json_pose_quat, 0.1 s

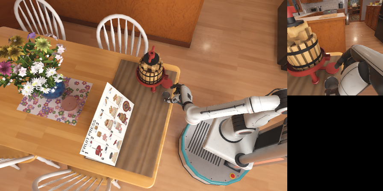R 536 20 886, 66 -2 -75, -1 -100 1, 48, tips 21 19 177, 21 114 178, 9 62 105, -14 57 94, -30 56 85. Base. Camera 429 574 2086, 19 -35 -92, -88 -47 0
{"arm": {"position": [0.536, 0.020, 0.886], "rotation": [0.009, 0.936, -0.003, 0.352], "gripper": 0.048, "thumb": [0.021, 0.019, 0.177], "index": [0.021, 0.114, 0.178], "middle": [0.009, 0.062, 0.105], "ring": [-0.014, 0.057, 0.094], "little": [-0.030, 0.056, 0.085]}, "base": [0.000, 0.000, 0.000]}

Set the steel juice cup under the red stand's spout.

{"arm": {"position": [0.538, 0.023, 0.862], "rotation": [0.006, 0.938, -0.003, 0.346], "middle": [0.009, 0.062, 0.106], "little": [-0.029, 0.056, 0.084]}}
